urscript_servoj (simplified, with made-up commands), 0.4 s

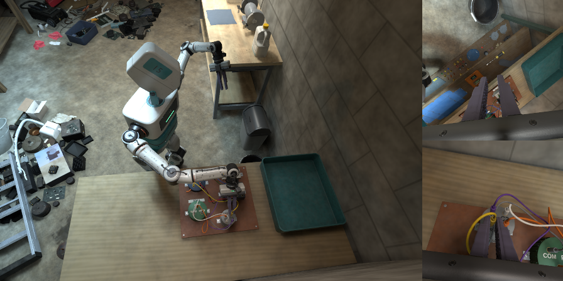R joints 90 20 -86 53 51 -94 89, 689 -322 151, 30 -52 -80, -86 -51 0, 11. L joints 75 103 -38 119 -58 86 122, 354 365 320, 45 -36 -82, 89 18 41, 20. Torso joints 378. Base. Camera 637 -676 1411, -16 49 -86, 92 39 6
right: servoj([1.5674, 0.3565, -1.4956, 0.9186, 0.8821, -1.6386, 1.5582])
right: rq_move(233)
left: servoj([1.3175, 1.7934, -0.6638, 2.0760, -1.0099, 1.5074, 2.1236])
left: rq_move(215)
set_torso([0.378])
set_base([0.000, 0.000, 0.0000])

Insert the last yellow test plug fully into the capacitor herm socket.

right: servoj([1.5657, 0.3572, -1.4958, 0.9164, 0.8803, -1.6338, 1.5574])
right: rq_move(255)
set_base([0.000, 0.000, -0.0003])
